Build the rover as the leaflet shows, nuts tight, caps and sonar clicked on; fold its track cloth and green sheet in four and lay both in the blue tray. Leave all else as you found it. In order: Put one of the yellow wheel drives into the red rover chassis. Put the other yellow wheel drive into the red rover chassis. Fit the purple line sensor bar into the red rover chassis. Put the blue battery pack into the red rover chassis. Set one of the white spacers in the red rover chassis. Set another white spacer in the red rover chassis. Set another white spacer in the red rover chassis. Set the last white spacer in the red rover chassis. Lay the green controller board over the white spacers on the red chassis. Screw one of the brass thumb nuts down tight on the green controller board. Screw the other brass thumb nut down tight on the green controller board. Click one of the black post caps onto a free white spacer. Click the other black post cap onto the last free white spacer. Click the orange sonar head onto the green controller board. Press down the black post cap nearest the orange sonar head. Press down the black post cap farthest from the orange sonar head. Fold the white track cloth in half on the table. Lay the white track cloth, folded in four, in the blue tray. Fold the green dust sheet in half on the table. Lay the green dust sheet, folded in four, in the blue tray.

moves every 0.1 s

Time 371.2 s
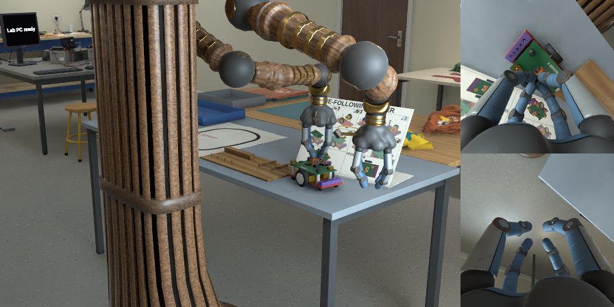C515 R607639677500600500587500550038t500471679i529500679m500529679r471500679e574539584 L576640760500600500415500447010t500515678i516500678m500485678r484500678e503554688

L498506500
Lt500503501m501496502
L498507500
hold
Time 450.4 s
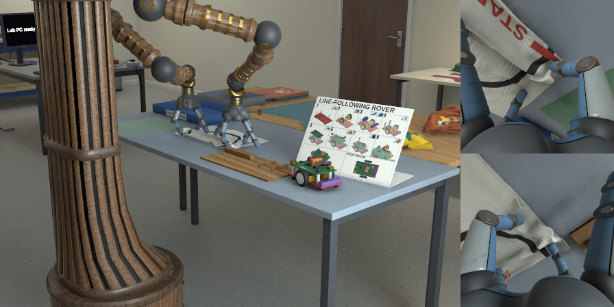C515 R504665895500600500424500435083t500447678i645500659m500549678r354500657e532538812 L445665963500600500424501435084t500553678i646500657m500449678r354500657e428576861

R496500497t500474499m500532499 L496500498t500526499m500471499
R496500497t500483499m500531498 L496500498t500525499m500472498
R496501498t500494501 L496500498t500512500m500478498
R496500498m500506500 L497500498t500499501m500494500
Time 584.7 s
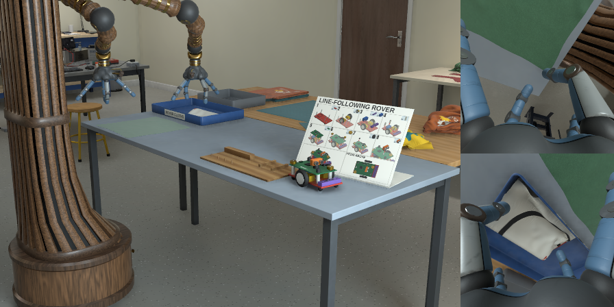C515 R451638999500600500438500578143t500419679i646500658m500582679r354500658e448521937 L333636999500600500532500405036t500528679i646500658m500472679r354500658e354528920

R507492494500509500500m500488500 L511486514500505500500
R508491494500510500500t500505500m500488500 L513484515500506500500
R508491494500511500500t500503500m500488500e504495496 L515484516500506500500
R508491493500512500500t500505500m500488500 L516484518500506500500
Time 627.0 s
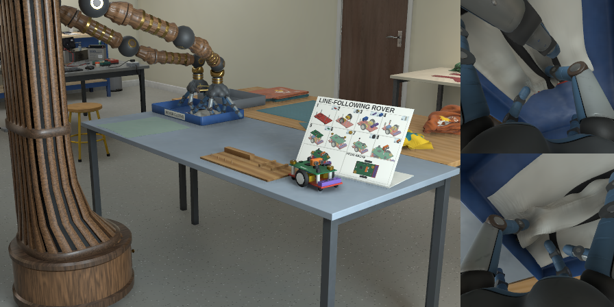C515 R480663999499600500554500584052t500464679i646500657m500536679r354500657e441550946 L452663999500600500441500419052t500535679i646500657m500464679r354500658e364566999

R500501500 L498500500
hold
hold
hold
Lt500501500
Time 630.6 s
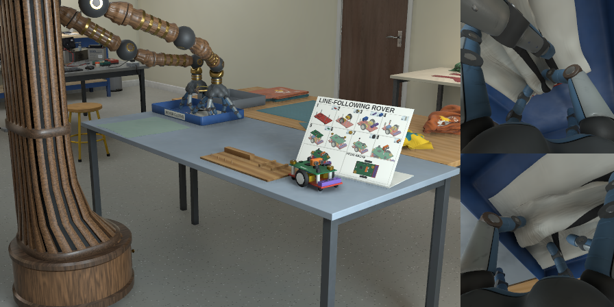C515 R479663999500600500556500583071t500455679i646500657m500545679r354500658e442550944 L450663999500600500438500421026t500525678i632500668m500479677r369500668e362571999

Rm500501501 Lt500509501i507500495m500489501r492500495
Lt500518502i511500492m500478502r490500493
Lt500521501i512500491m500475501r489500491
Rm500501500 Lt500518501i508500493m500480501
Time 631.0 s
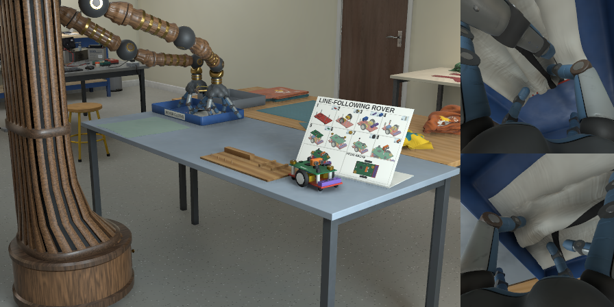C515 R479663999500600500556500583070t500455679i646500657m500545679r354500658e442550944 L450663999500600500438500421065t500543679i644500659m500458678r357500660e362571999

Lt500513500m500485500
Lt500509500i502500498m500490500
Li505500496m500493500
Lt500499500i504500497m500501500
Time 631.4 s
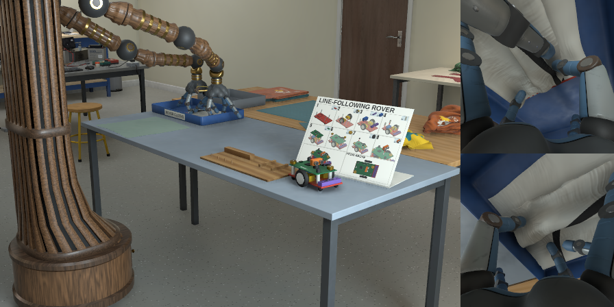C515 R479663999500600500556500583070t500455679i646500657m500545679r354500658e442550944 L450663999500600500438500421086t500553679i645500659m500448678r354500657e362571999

Rt500500499 Lt500490498i500500499m500513497r504500504
Lt500481495i495500505m500526493r507500506
Lt500478492i492500507m500531488r508500506
Lt500486495i492500506m500520493r508500506
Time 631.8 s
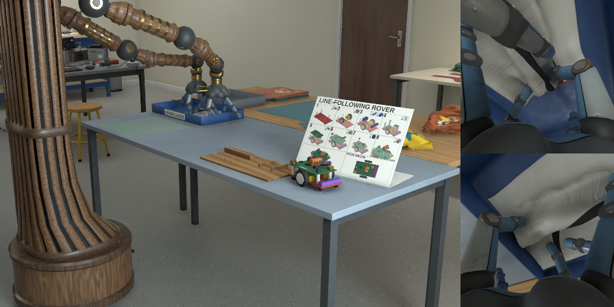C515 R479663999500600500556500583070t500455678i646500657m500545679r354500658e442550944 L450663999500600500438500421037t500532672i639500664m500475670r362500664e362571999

Lt500496501i492500506m500504501r508500506
Rt500500501 Lt500503504i492500505m500493506r508500505
Lt500505505i492500505m500490507r508500505
Lt500503503m500494505r508500505
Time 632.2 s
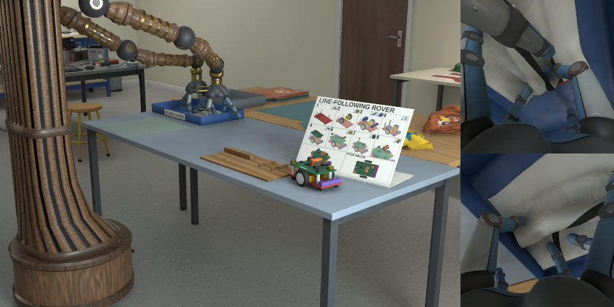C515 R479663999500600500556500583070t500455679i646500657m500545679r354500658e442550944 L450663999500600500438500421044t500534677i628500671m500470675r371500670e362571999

Rm501500500 Lt500498502i496500502m500499503r507500504
Lt500498501i499500500r502500501
Li503500498m500500501r495500497
Lt500499500i507500495m500500501r491500495
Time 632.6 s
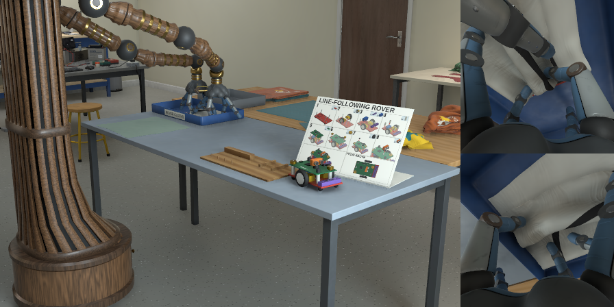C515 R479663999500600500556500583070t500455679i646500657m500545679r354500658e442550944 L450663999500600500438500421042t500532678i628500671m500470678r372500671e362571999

Lt500510501i505500496m500498501r495500496
Lt500513500i505500496m500498501r495500496
Lt500513501i505500496r495500496
Rt500500499m500500501 Lt500515501i506500495r495500495
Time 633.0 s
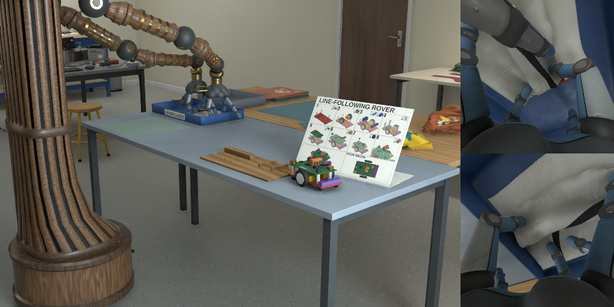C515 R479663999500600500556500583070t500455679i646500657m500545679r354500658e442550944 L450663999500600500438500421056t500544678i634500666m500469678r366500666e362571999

Rm499500500 Lt500516501i505500495r495500496
Lt500516501i505500495r495500495
Lt500513500
Rt500500501m500501500
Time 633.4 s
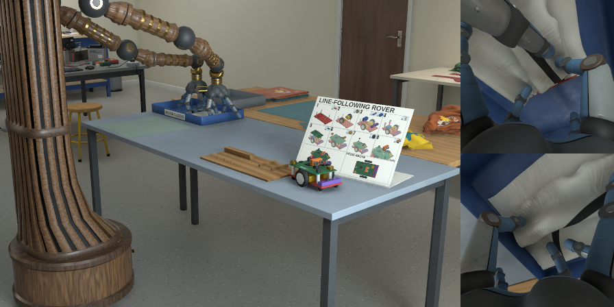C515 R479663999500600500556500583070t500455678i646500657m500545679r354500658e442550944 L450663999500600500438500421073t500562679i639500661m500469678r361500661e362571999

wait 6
Rt500499500
hold
Rt500492500i503500497r496500496
Rt500483501
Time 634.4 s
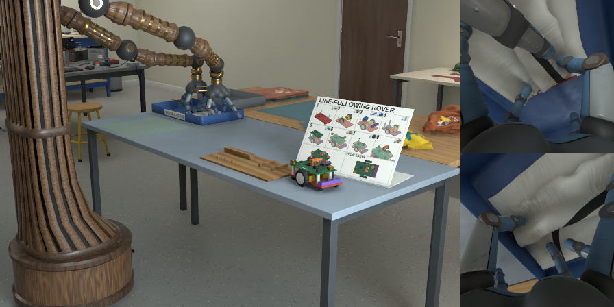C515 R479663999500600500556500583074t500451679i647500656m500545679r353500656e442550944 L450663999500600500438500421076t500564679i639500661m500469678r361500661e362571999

Rt500482501r496500496
Rt500482500r497500497
Rt500484499
Rr499500498
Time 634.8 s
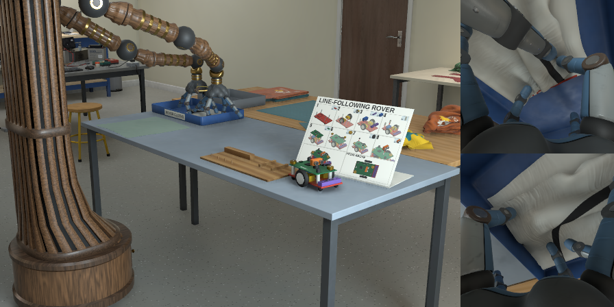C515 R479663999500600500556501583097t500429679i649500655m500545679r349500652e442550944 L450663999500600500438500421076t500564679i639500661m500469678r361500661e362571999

Rr499500498
Rr500500499
Rr504500503
Rr504500503
Rr504500503
Rr504500503
Rr504500502
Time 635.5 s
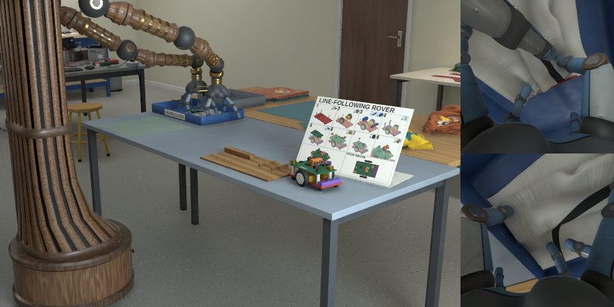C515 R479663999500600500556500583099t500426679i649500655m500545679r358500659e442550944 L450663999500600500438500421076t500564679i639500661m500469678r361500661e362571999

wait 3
R499500499r498500499
hold
hold
Lt500505500
Lt500520500
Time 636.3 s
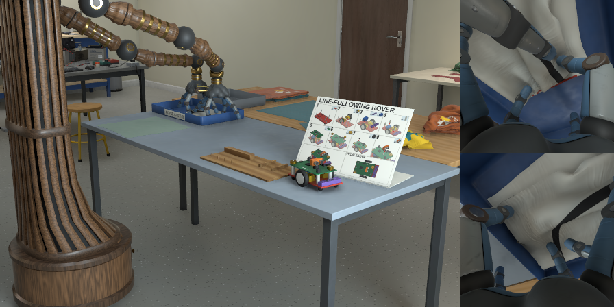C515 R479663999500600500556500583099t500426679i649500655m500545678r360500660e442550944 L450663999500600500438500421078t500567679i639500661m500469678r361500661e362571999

hold
hold
hold
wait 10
R498498499 L497498499
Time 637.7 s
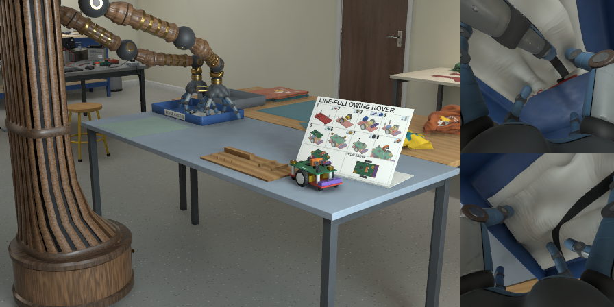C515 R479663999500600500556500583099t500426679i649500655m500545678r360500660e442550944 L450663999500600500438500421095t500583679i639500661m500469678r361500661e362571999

R498493499e496494507 L497493499e503485506
R498485500e495486507 L498485499e504475507
R499476500e496481506 L498476499e504472506
R498472499m500499500e498480504 L497472499e503474504
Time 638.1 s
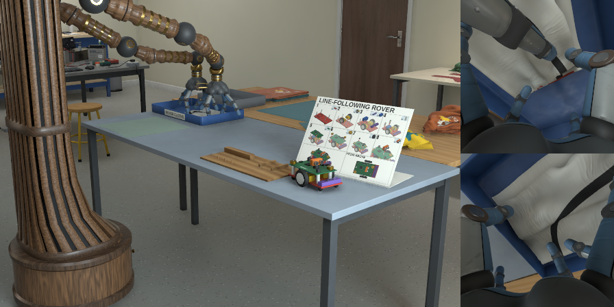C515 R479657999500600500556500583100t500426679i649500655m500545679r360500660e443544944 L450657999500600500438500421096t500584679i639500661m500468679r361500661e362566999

R498475499e497481505 L497475499e503474505
R498480499e495484507 L498479499e503472508
R498482500e494485507 L498481500e503471509
R499480500e495484507 L498480500e503472508
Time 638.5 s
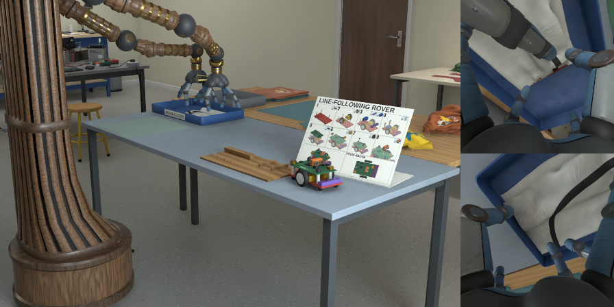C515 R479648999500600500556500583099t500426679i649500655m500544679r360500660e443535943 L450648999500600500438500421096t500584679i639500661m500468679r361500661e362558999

R498480500e495483507 L497480499e503473507
R498480499e495483507 L497480499e503472507
R498482499e494485507 L497482499e504471508
R499487499e492488509 L497487499e504470511
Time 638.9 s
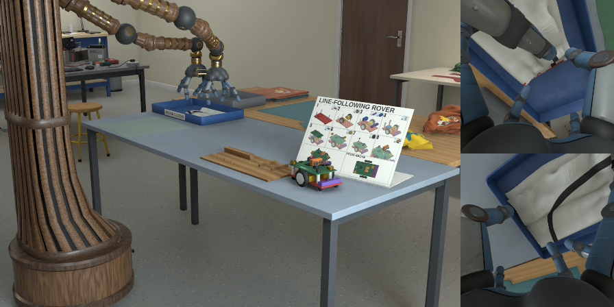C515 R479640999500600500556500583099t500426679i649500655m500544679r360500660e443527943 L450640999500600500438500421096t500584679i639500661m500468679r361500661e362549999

L498494499
hold
hold
hold
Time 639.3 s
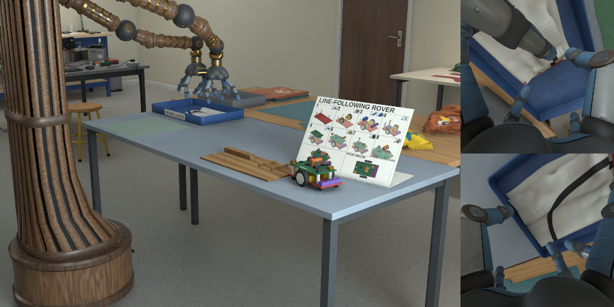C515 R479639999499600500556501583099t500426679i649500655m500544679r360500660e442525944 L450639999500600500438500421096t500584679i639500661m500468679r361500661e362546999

R498497499
hold
hold
hold
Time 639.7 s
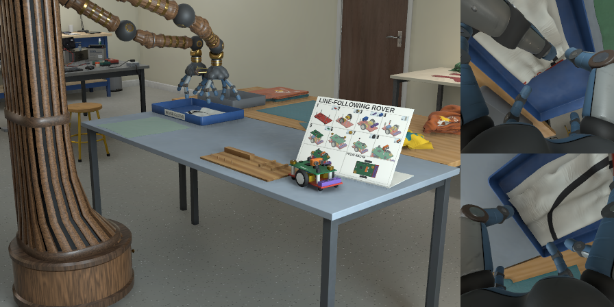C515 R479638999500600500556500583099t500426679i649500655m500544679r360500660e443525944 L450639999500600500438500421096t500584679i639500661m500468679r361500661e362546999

hold
hold
R495498496500499499500t500504500i497500503m500497500r494500497 L491497499500499500500t500493500i507500496m500503500r493500497
R491497491500497499500t500509500m500492500 L484496498500498500500t500487500m500504500
R487495485501495500500t500512500m500488500 L477496496500497500500t500485500
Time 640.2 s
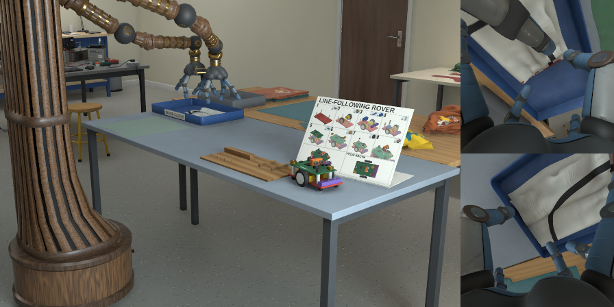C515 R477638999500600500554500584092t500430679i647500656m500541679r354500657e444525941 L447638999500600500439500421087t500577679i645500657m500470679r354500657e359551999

R484495481500493500500t500512500m500488500 L471496496500495500500t500488500i501500500
R481495478500492500500t500512500m500493500 L467496495500494500500t500488500
R479495478500492501500t500512500m500495500e510496478 L465496495500493500500t500488500
R479496478500491501500t500512500m500496500e509495481 L465497494500493501500t500488500
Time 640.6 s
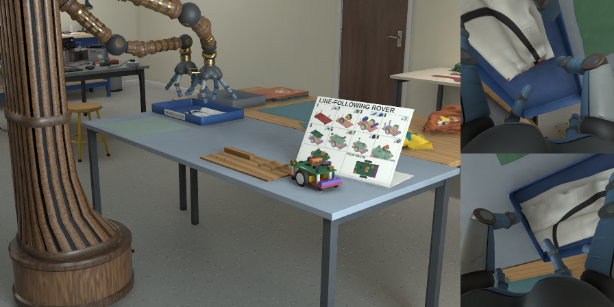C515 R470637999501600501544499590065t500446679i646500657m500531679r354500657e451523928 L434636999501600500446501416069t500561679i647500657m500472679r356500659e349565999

R478497480499491501500t500512500m500497500 L466498492499493501500t500488500
R476498480499491501500t500512500 L468499490499492501500t500488500
R475499482499490500500t500512500 L469500488500492501500t500488500
R474499482499490500500t500512500e504498488 L470501486500493501500t500488500
